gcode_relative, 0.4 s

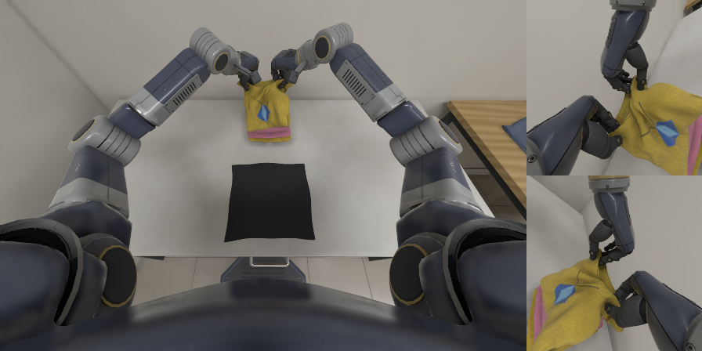R 687 -61 1037, 30 1 -95, 63 75 21, 3, tips 21 42 123, 15 62 126, 3 58 125, -12 53 122, -27 55 109. L 682 45 1038, 30 1 -95, -80 54 -25, 2, tips 12 -31 123, 21 -48 125, 3 -49 126, -12 -47 122, -27 -49 110. Base. Head 0 60. Camera 102 0 1413, 50 0 -87, 0 -100 0

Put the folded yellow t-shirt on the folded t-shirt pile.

T1 G91 G1 X25.9 Y-0.5 Z-25.8 A-0.1 B-2.7 C0.0 S0.0
T2 G91 G1 X25.7 Y0.2 Z-26.7 A0.4 B-2.3 C-0.1 S0.0
